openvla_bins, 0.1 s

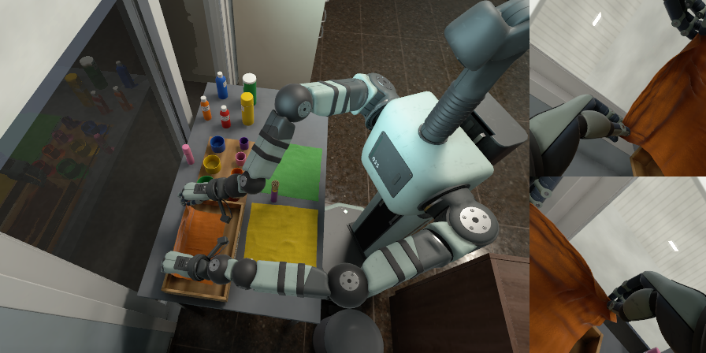R -241 84 929, -43 41 80, -90 -28 -34, 0, tips 13 38 103, 17 50 106, 3 46 104, -11 42 102. L -262 246 837, -43 38 82, 89 36 29, 0, tips 12 -34 106, 16 -44 106, 2 -42 107, -10 -38 103. Base. Camera 971, 1 -50 -87

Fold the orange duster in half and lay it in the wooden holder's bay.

126 129 130 128 126 129 0 128 128 128 128 128 128 128 128 128 128 128 128 127 129 131 128 128 128 2 128 128 128 128 128 128 128 128 128 128 128 128 128 128 128
